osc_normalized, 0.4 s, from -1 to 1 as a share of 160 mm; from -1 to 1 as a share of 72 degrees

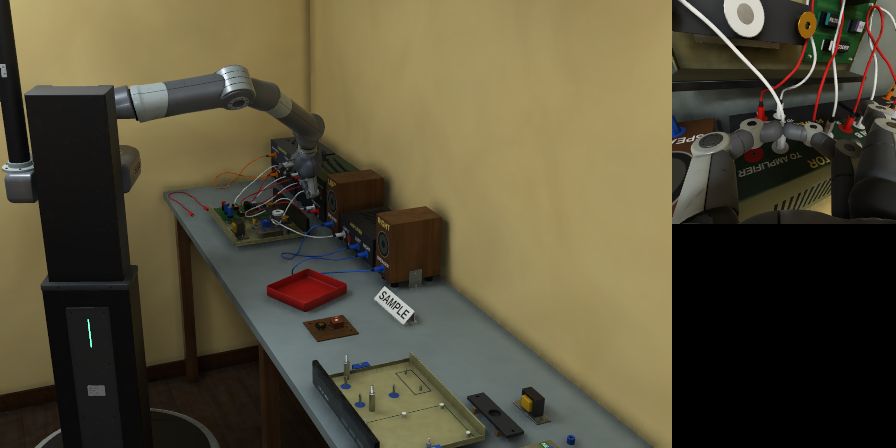R 571 -558 921, 42 4 -90, 83 38 40, 0, tips 0 -14 158, 30 104 171, 0 9 160, -30 104 171. Base. Camera -2178 -607 1860, 93 -2 -36, -2 -100 0

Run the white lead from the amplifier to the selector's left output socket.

[-0.012, 0.029, -0.002, 0.000, 0.000, 0.000, 0.93, 0.000, -0.048, 0.014, 0.000, 0.086, -0.060, 0.000, 0.073, 0.016, 0.000, 0.093, -0.060, 0.000, 0.000, 0.000]
